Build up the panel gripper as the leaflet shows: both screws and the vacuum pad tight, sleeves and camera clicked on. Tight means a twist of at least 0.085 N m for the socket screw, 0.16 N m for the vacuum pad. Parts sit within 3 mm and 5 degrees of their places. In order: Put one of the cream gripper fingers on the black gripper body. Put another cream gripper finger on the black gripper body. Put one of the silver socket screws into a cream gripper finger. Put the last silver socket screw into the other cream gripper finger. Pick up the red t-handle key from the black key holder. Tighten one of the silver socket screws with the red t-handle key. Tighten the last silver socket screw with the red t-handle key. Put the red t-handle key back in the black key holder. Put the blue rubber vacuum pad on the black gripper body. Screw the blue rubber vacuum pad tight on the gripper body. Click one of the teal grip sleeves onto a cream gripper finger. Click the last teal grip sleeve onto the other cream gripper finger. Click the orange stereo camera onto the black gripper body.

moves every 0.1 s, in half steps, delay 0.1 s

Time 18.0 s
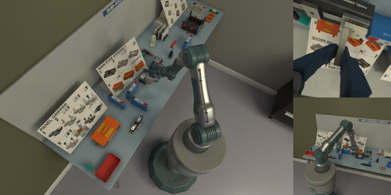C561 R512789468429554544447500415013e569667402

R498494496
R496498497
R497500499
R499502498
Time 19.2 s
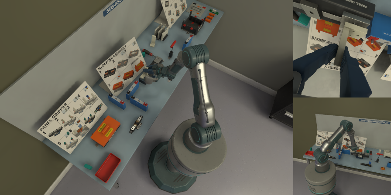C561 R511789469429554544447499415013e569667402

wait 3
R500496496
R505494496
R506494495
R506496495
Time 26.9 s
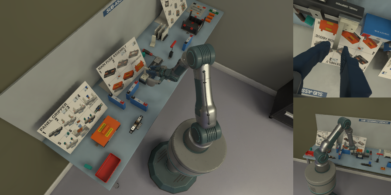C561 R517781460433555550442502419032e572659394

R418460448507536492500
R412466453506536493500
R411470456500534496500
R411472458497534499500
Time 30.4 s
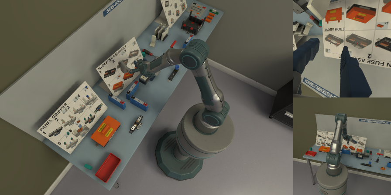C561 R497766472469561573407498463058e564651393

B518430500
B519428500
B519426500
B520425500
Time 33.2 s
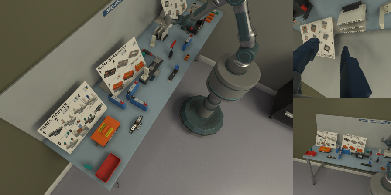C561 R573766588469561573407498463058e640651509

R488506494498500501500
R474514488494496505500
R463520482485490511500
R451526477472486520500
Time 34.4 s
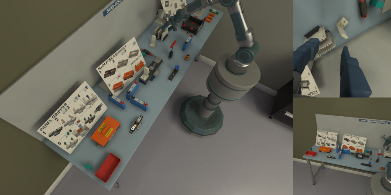C561 R548780577453584527412458478058e635658517

R454524473472506482500
R458524476484506472500
R461526479497508466500
R463528482511514462500
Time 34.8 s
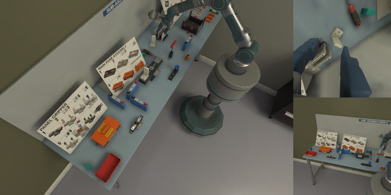C561 R539785572468594514405469489058e626668520

R465528486524520462500
R465528492537524465500
R465530497549528468500
R468532502561534475500
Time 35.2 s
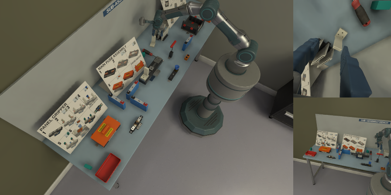C561 R531792570497595533400497501058e611682514

R470532507574536487500
R479532512566528495500
R489530514547516500500
R500524513525508501500
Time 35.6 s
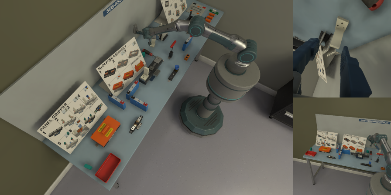C561 R525799572517572568403502523058e596707504

R504516509
R504508505
hold
hold
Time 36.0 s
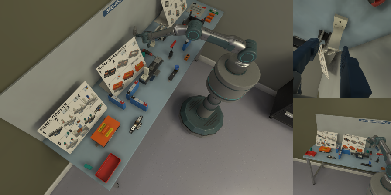C561 R525802573518567572403500525058e594715502

hold
R510508513500502500500
R516520525
R521532539499502498500
R520536542
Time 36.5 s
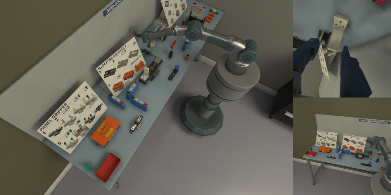C561 R526804576519567572403500526058e594717504

R519538544
R517536541
R515522526
R512510512
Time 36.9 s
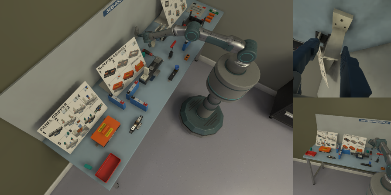C561 R529812585520567571404501526058e595724509

hold
R506498499
hold
R504496500498500501460
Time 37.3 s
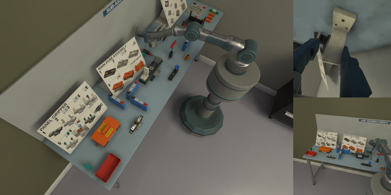C561 R530814586520567572403501526058e595724510

R504496500498500501460
R504496500500500500460
R504496498500500500461
hold
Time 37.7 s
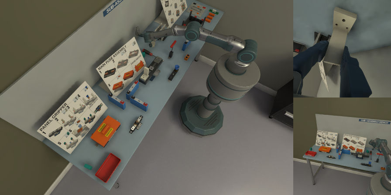C561 R530814586520567571403501526035e595724510

hold
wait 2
R504486500
R505474497
R514464491
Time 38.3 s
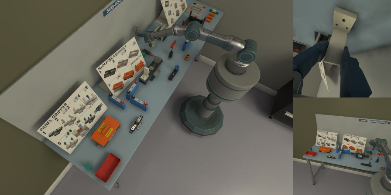C561 R530813586520567571403501526035e595723510

R522462481496498497500
R527460469480484481500
R529460458458470462500
R526460452446458457500
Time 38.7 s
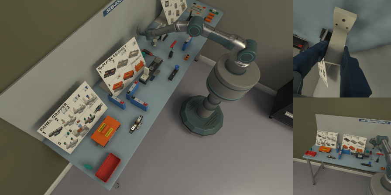C561 R534806582520571567402511518035e597712509

R524464449443452463500
R521466446442448472500
R519466442442446476500
R516466441443442483500
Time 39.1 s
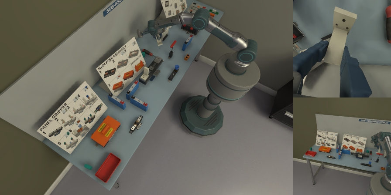C561 R538799571520588543409533475035e602698510

R513468439445440486500
R513470439446438494500
R510470438447436501500
R508470437450434506500
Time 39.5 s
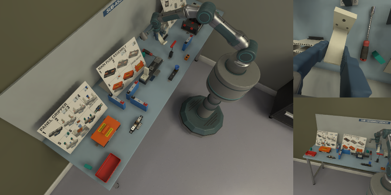C561 R540793558514598516432521429035e607687512

R508470437452434512500
R507472435455434517500
R504472434457434522500
R502472435461434530500
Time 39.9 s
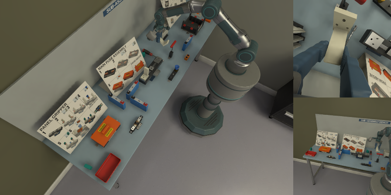C561 R541788545503599489472490404035e613679514

R500472436465436534500
R500474434468438540500
R497476433471440542500
R493478435475444545500
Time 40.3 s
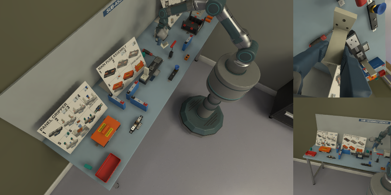C561 R540783532489593465521468408035e618673515

R492480435479446550500
R489484434481448553500
R484488434484452556500
R476496440490456558500
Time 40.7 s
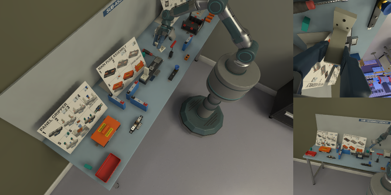C561 R538780519475581447564473428035e620671515

R470506450496462557500
R469514466498474543500
R472520482498486528500
R480516494500494513500
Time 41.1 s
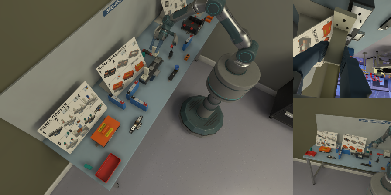C561 R531782510463569438584496446035e618674515

R489510501
R498500501501500502500
hold
hold
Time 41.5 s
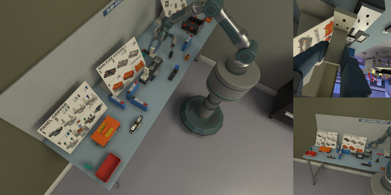C561 R529785510462567437585500448035e616677516

hold
R509500496
R519502489
R531502481
R538502478503500501500
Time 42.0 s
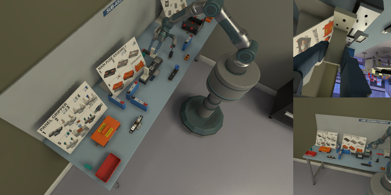C561 R530786509462568437585500448035e616676516

R542504476
R540506477502500499500
R530502484
R520500491
